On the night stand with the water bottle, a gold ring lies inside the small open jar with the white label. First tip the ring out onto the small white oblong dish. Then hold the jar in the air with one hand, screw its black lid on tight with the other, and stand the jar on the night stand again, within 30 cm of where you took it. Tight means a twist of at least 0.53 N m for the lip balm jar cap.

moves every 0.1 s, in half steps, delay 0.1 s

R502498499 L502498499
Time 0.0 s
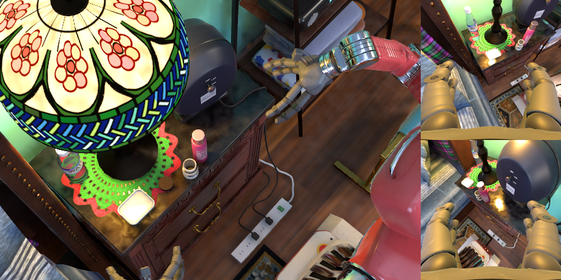C566 R531829427424564490501516599126t518426647i518574647m482574647r482426647e627851457 L457826318474567570595505531126t518574647i518426647m482426647r482574647e501851235

L503500503503500500500t500496500i500504500m500504500r500496500
L503506510505500503500t500493500i500508500m500508500r500492500
L508514522511502504500t500490500i500510500m500510500r500490500
L512524532515502505500t500490500i500510500m500510500r500490500
L514534544522504507500t500491500i500510500m500510500r500490500
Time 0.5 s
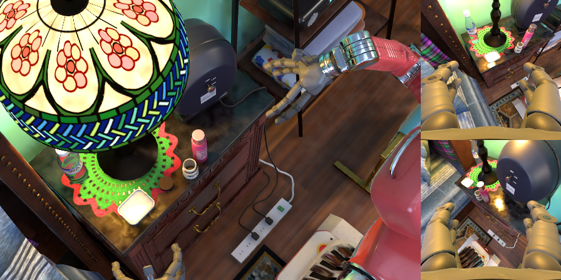C566 R531830427424564490501516599126t518426647i518574647m482574647r482426647e627851457 L458828321473562573595505531113t518565647i518436647m482436647r482564647e503854237

L517540554528504511500t500494500i500510500m500510500r500490500
L519548562532504512500t500495500i500511500m500511500r500489500
L523554570535504513500t500494500i500511500m500511500r500489500
L527560574536504511500t500493500i500511500m500511500r500489500
L530562577535504513500t500492500i500511500m500511500r500489500
